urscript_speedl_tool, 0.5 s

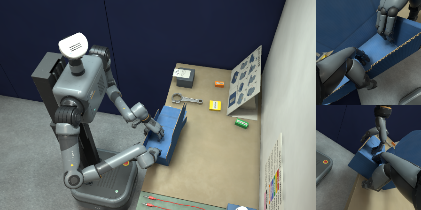R -73 1577 907, 2 100 5, 32 -5 95, 49, tips 17 21 123, 27 88 124, 6 86 125, -16 84 121. L -69 1583 1071, -13 99 3, -94 -13 31, 65, tips 17 -6 123, 27 -89 125, 6 -86 124, -16 -82 121. Base. Camera 2406, -2 77 64, 100 2 0

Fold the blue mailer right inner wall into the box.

speedl(in_tool([-0.001, 0.003, -0.007, 0.00, 0.00, 0.00]), a=5) # right
rq_move(131) # right
set_thumb([0.000, 0.004, 0.000]) # right
set_index([0.000, 0.000, 0.000]) # right
set_middle([0.000, 0.003, -0.001]) # right
set_ring([0.000, 0.000, 0.000]) # right
speedl(in_tool([0.000, 0.000, 0.000, 0.00, 0.00, 0.00]), a=5) # left
rq_move(85) # left
set_thumb([0.000, 0.000, 0.000]) # left
set_index([0.000, 0.000, 0.000]) # left
set_middle([0.000, 0.000, 0.000]) # left
set_ring([0.000, 0.000, 0.000]) # left
set_base([0.000, 0.000, 0.000])
